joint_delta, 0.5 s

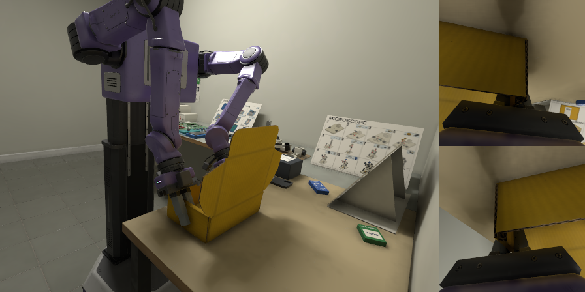R joints 115 -7 4 115 4 40 -12, 480 -208 783, 55 -4 -83, 7 100 0, 13. L joints 98 0 37 100 -125 -60 147, 495 17 782, 61 -5 -79, 7 100 0, 13. Torso joints 783. Base. Camera 829 -576 1106, -58 78 -25, 78 61 9

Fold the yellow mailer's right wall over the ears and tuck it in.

R452488493484467586498497 L496497498494499501499488 T499 B500500500
